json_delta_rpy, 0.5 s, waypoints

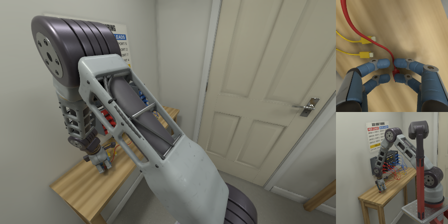R 810 122 834, 13 -13 -98, -99 7 -14, 7, tips 18 -11 130, 18 12 130, -18 12 131, -18 -12 130. Base. Camera 277 132 1414, 65 -56 -51, -65 -76 0

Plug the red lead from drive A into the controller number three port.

{"arm": {"position": {"x": -6.2, "y": 0.5, "z": -3.3}, "rotation": {"roll": -0.5, "pitch": 4.2, "yaw": 1.4}, "grip": 0.00, "thumb": {"thumb_x": 0.0, "thumb_y": 4.3, "thumb_z": 0.3}, "index": {"index_x": 0.0, "index_y": -6.2, "index_z": 0.0}, "middle": {"middle_x": 0.0, "middle_y": -6.4, "middle_z": 0.0}, "ring": {"ring_x": 0.0, "ring_y": 6.2, "ring_z": 0.0}}}
